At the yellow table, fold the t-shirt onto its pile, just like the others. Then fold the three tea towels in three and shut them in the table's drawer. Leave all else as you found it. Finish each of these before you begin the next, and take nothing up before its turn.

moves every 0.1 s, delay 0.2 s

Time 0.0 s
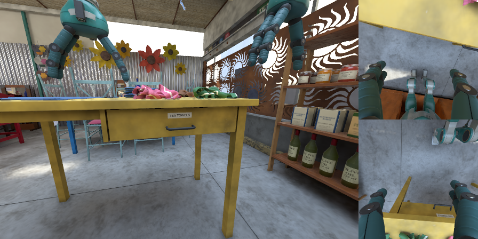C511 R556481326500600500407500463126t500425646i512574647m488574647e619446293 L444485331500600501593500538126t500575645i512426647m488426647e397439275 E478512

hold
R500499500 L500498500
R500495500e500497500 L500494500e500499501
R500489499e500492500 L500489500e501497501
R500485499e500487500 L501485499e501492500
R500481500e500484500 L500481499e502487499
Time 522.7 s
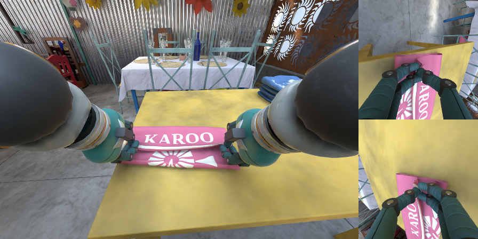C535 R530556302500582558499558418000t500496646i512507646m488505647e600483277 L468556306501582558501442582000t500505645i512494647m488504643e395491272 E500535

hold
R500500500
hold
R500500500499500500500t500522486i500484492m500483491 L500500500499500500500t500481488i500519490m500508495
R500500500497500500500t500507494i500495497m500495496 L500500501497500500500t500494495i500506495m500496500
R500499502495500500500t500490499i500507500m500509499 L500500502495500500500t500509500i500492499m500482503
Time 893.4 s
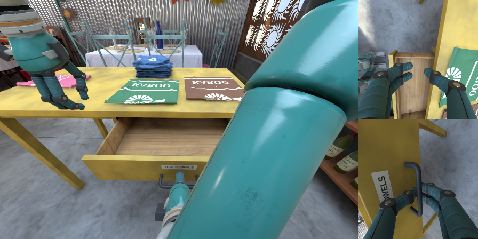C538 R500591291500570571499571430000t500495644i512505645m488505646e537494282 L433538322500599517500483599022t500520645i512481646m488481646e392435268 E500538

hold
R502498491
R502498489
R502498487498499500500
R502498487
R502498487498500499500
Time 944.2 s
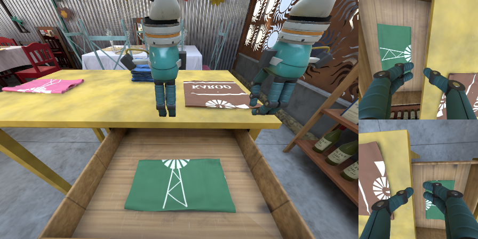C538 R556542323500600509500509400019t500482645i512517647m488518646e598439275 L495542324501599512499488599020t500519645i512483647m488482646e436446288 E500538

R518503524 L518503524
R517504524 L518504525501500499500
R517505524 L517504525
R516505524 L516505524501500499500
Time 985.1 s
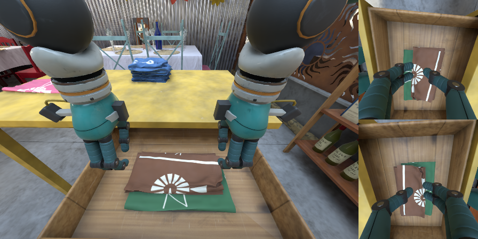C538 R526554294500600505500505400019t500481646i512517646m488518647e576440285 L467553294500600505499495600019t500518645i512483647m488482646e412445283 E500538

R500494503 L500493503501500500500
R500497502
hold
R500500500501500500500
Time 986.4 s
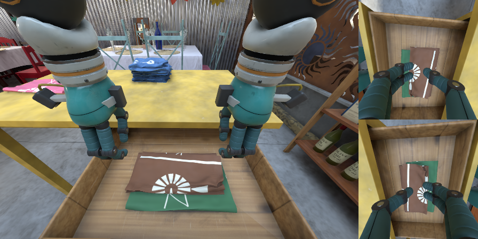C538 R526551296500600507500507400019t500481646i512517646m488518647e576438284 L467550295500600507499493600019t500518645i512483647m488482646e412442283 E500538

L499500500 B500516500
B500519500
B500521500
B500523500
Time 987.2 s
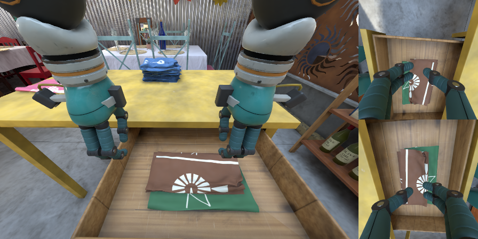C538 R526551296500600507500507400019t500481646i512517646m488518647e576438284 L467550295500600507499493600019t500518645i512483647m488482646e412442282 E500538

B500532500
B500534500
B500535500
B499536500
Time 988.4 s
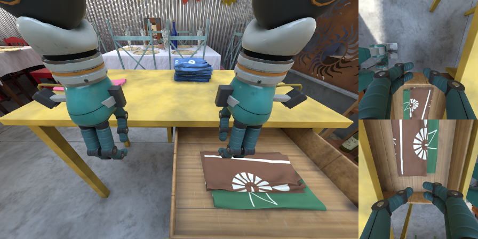C538 R526551296500600507500507400019t500481646i512517646m488518647e576438284 L467550295500600507499493600019t500518645i512483647m488482646e412442282 E500538

B499540500
B500539500
B500538500
B499538500
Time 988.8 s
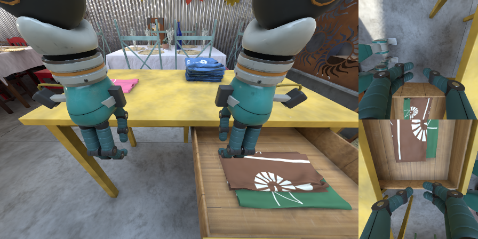C538 R526551296500600507500507400019t500481646i512517646m488518647e576438284 L467550296500600507499493600019t500518645i512483647m488482646e412442283 E500538

B499538500
B499536500
B500534500
B500533500
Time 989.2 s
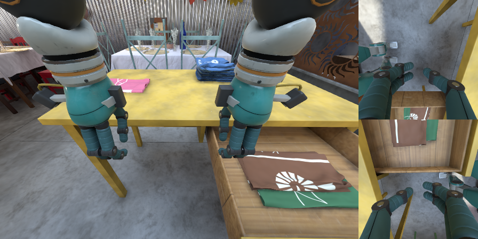C538 R526551296500600507500507400019t500481646i512517646m488518647e575438284 L467550296500600507499493600019t500518645i512483647m488482646e410442283 E500538

B500532500
B499530500
B499528500
B499527500
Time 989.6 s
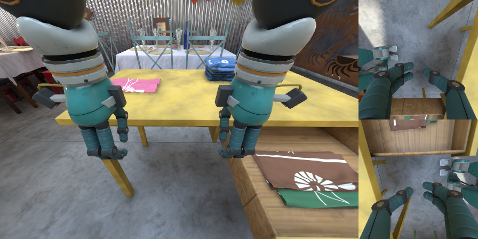C538 R526551296500600507500507400019t500481646i512517646m488518647e577438284 L467550295500600507499493600019t500518645i512483647m488482646e412442282 E500538

B500525500
B500522500
B500519500
B500517500
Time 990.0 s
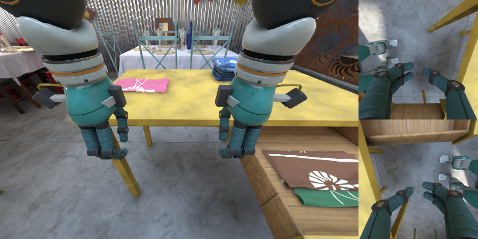C538 R526551296500600507500507400019t500481646i512517646m488518647e575438284 L467550296500600507499493600019t500518645i512483647m488482646e411442283 E500538

B500515500
B500513500
B499511500
B499508500
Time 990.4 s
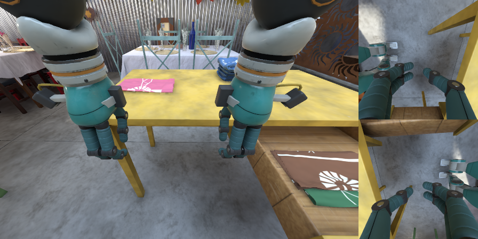C538 R526551296500600507500507400019t500481646i512517646m488518647e576438284 L467550295500600507499493600019t500518645i512483647m488482646e412442283 E500538

B500505499
B500503500
B503502500
B511502501
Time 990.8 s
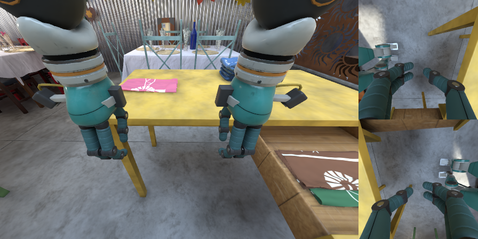C538 R526551296500600507500507400019t500481646i512517646m488518647e576438284 L467550296500600507499493600019t500518645i512483647m488482646e412442283 E500538

L500500501 B522503502
B534504504
B545506505
B553507505
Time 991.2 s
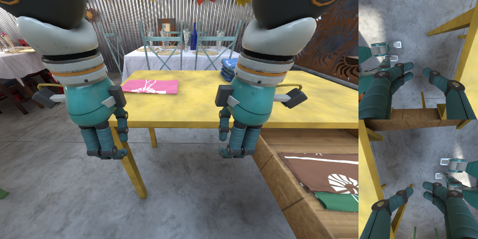C538 R526551296500600508500508400019t500481646i512517646m488518647e576438285 L467550296500600507499493600019t500518645i512483647m488482646e412442283 E500538

B558508506
B562509507
B565510507
B565510506
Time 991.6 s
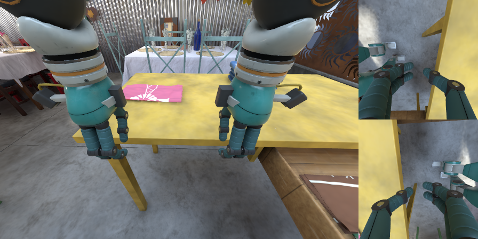C538 R526551296500600507500507400019t500481646i512517646m488518647e576438284 L467550296500600507499493600019t500518645i512483647m488482646e412442283 E500538

B562509506
B557508506
B549507505
B540505504
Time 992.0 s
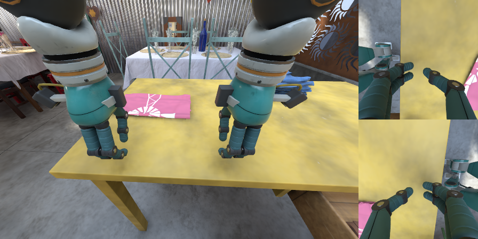C538 R526551296500600507500507400019t500481646i512517646m488518647e576438284 L467550295500600506499494600019t500518645i512483647m488482646e412442282 E500538

B531504503
B520503502
B509501501
hold
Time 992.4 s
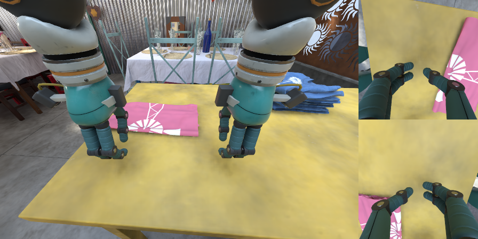C538 R526551296500600507500507400019t500481646i512517646m488518647e576438284 L467550295500600506499494600019t500518645i512483647m488482646e412442283 E500538

hold
hold
hold
hold
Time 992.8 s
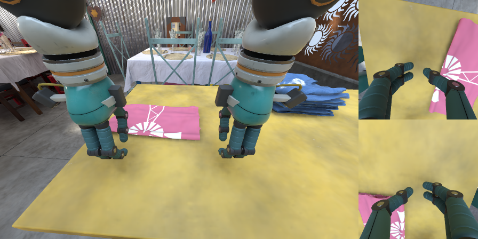C538 R526551296500600507500507400019t500481646i512517646m488518647e576438285 L467550296500600507499493600019t500518645i512483647m488482646e412442283 E500538

hold
hold
hold
hold
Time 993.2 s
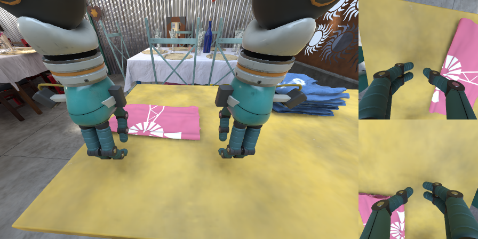C538 R526551296500600507500507400019t500481646i512517646m488518647e576438284 L467550296500600507499493600019t500518645i512483647m488482646e412442283 E500538

R498499503499500500500 L498499504499500500500
R496497507 L496497509499501500500
R493495511498501500500 L494495514498501500500
R491495515497502500500 L492495519497501500500
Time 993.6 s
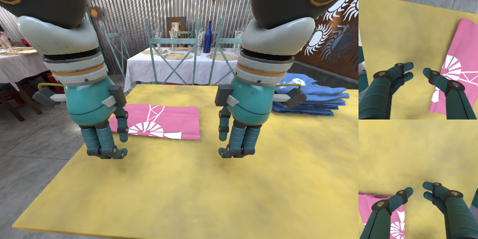C538 R526551297500600506500506400019t500481646i512517646m488518647e576438284 L466550297500600506499494600019t500518645i512483647m488482646e411442282 E500538

R490494521496502500500 L490494525496502500500
R488494525495502500500 L489494529495503500500
R488494527495502500500 L489494531495503500500
R488496527495502500500 L489496532495502500500
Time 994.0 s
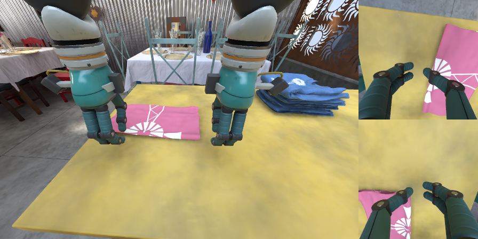C538 R521548306500600500497500400019t500481646i512517646m488518647e574441286 L462547307500600500503500600019t500518645i512483647m488482646e409443281 E500538

R488497528496502500500 L489498532496502500500
R489499529496502500500 L490499533497502500500
R490500530497502500500 L490500533498502501500
R490501530 L490501533
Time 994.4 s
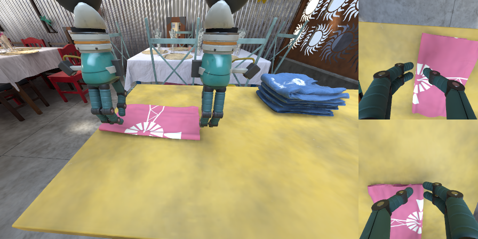C538 R516546318500600493494493400019t500481646i512517646m488518647e569448288 L457545321500600493506507600019t500518645i512483647m488482646e409449283 E500538

R490502531499501501500 L490503532499501500500
R491503531 L491503532499501500500
R493505531499501500500 L492504533499501500500
R494505532 L494504533499501500500
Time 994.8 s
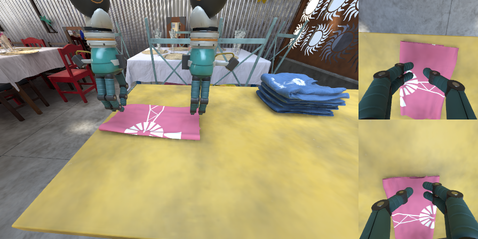C538 R512547329499600490493490401019t500481646i512517646m488518647e561456290 L453546334500600491507509599019t500518645i512483647m488482646e414456286 E500538

R496507528500501500500 L496507528
R498508522 L498508522
R500507516 L500507516
R501506511 L500505511
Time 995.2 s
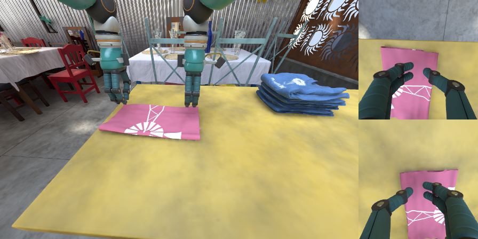C538 R510550342499599489492489401019t500481646i512517646m488518647e549467290 L451549347500599489508511599019t500518645i512483647m488482646e424465289 E500538

R501503506 L500503505
hold
L500499501
hold
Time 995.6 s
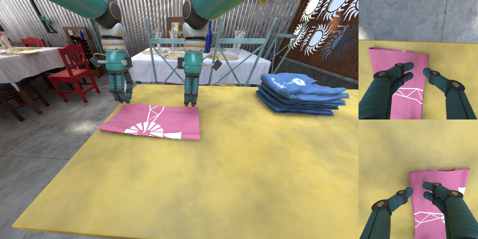C538 R510551345499599489492489401019t500481646i512517646m488518647e545471289 L451550350500599489508511599019t500518645i512483647m488482646e428468290 E500538

R500501501 L500501501
R501503503 L500503504
R502506505501501500500 L500506506499499500500
R502509506 L501509507
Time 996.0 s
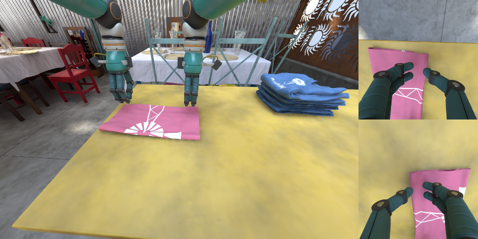C538 R510552346499599490492490401019t500481646i512517646m488518647e545472289 L451550351499599490508510599019t500518645i512483647m488482646e429469290 E500538

R502512506501501499500 L501512507499498501500
R501512503 L500512504
R501510501 L500510500
R500505500 L499505500500500500500
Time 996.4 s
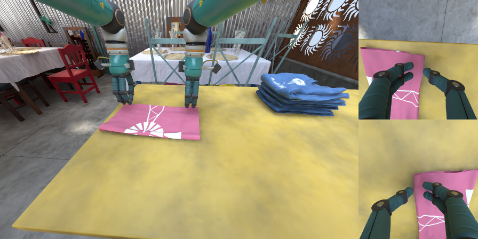C538 R511556348499600491491491401019t500481646i512517646m488518647e540478287 L451555353499599488506512599019t500518645i512483647m488482646e439478289 E500538

hold
hold
hold
R500502500 L500502501
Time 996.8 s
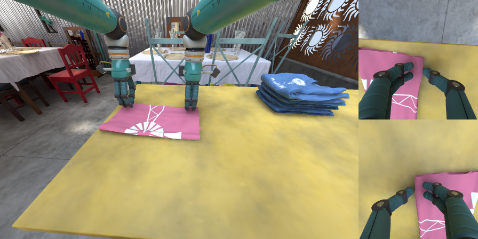C538 R511558348500600491491491401019t500481646i512517646m488518647e539479287 L451557353499599488506512599019t500518645i512483647m488482646e440479289 E500538

R500504500 L500503501
R500505500 L501505500
R500504501 L500503500
hold
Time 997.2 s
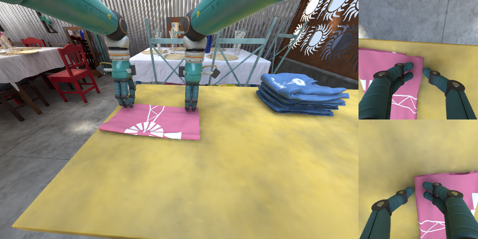C538 R511559348500600491491491401019t500481646i512517646m488518647e537481286 L451558353499599488506512599019t500518645i512483647m488482646e443482289 E500538

L500503500
R500503499e507497503
Re508496504
Lt500501501
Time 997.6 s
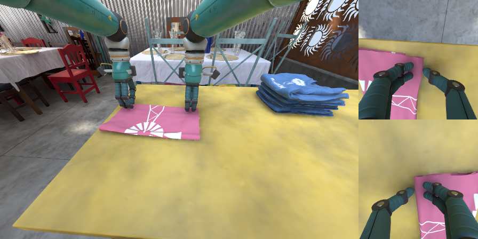C538 R511559348500600492491492401018t500482645i512517646m488518647e536482286 L451558354499599488506512599018t500518645i512483647m488482646e444482288 E500538

Lt500502501
Rt500502501i500496500m500495500 Lt500498501i500504500m500504500
Rt500504501m500494500 Lt500496501i500505500m500505500
Ri500495500m500494499e499502499 Li500505500m500505500e500501499
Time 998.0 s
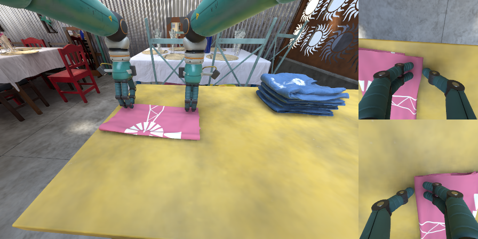C538 R511559349500600492490492401016t500483645i512516646m488516647e537481286 L451558354499599488506512599016t500517645i512484647m488484647e444482289 E500538

Rt500505500i500495500m500494500 Lt500495500i500505500m500505500
Rt500505500i500495500m500495500 Lt500495500i500505500m500505500
Rt500505500i500495500m500495500 Lt500495500i500505500m500505500
Rt500505500i500495500m500494500 Lt500495500i500506500m500505500
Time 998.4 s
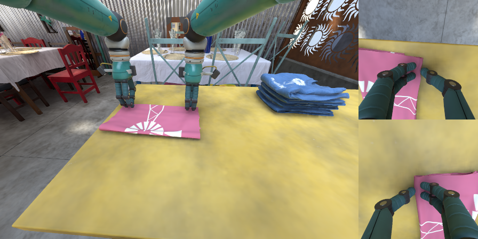C538 R511559349500600492490492401005t500488645i512510647m488509647e537481286 L451558354499599488506512599004t500511645i512490647m488490647e444482289 E500538

Rt500505500i500495500m500494500 Lt500495500i500506500m500505500
Rt500505500i500494500m500494500 Lt500495500i500507499m500505500
Rt500506500i500494500m500494500 Lt500495500i500507499m500505500
Rt500501499i500493499m500495499 Lt500495500m500505500
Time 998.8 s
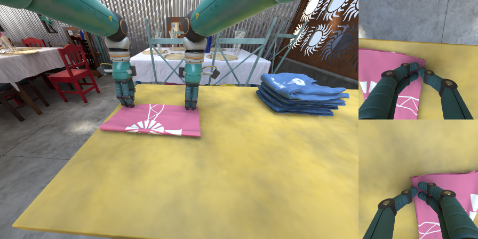C538 R511559348499600492491492401000t500491647i512506648m488505648e537481286 L451558354499599488506512599000t500507646i512495647m488495647e444482289 E500538

Rt500512494i500490495m500489495 Lt500490495i500509496m500508496
Rt500522488i500483491m500482490 Lt500480489i500517492m500515492
R500504500500500500500t500529483i500478488m500477487 Lt500474483i500522487m500520488
Rt500528484i500480489m500478488 Li500519489m500519489
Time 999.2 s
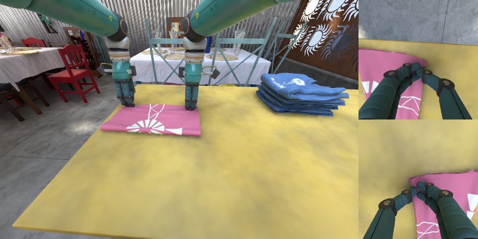C538 R511559348499600491491491401000t500491646i512502646m488503647e537481286 L451558354499599488506512599000t500502645i512500646m488499646e444482289 E500538

Ri500482490 Lt500478486i500517490
Ri500484491
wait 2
L500501500
hold
Lm500518490
hold
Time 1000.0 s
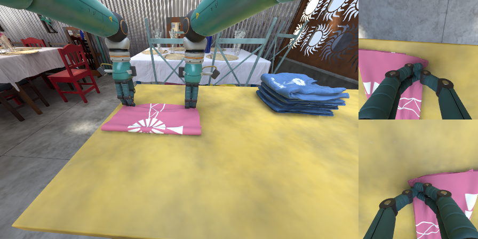C538 R511559348499600492491492401000t500492646i512499645m488503647e537481286 L451558354499599488506512599000t500500644i512501645m488499646e444482289 E500538

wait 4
R500500499500500500500 L500499501501500500500
R500497499 L500496500
R500492499501500500500 L499490499502500500500
R500488498502500500500 L499487497504500499500
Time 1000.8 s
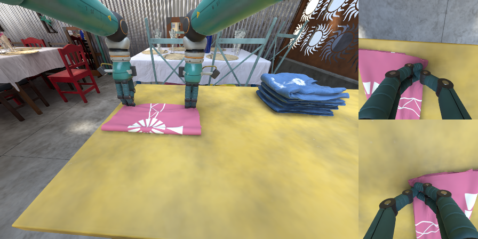C538 R510558348499600492491492401000t500493645i512496644m488503648e539479287 L451557354499599489506511599000t500500644i512501645m488499646e439479289 E500538

R500485497503500500500i500488493 L499485496505501499500
R500485495504500500500 L500487494504501500500
R500486494503499500500 L500487494504501500500t500505502i500495502m500497501
R500487494503499500500 L500488494503501499500e484478497
